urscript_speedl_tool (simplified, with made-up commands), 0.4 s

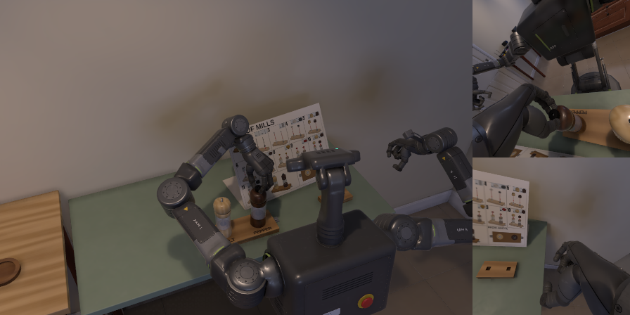R 535 989 1175, -39 92 -3, -6 0 100, 29, tips 16 17 107, 16 77 107, 6 43 74, -10 40 66, -21 40 59. L 55 971 1040, 0 100 -1, -79 0 61, 16, tips 16 -30 124, 24 -62 125, 5 -60 126, -10 -43 56, -22 -41 51. Base. Camera 1164, -1 63 78, 100 2 0

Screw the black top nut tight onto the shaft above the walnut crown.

right: speedl(in_tool([0.000, 0.000, 0.000, 0.00, 0.00, 0.00]), a=5)
right: rq_move(179)
right: set_thumb([0.000, 0.000, 0.000])
right: set_index([0.000, 0.000, 0.000])
right: set_middle([0.000, 0.000, 0.000])
right: set_ring([0.000, 0.000, 0.000])
right: set_little([0.000, 0.000, 0.000])
left: speedl(in_tool([-0.001, 0.001, 0.001, 0.00, -0.01, -0.25]), a=5)
left: rq_move(204)
left: set_thumb([0.004, 0.039, 0.011])
left: set_index([0.004, -0.023, 0.006])
left: set_middle([0.000, -0.024, 0.009])
left: set_ring([0.000, 0.000, 0.000])
left: set_little([0.000, 0.000, 0.000])
set_base([0.000, 0.000, 0.000])
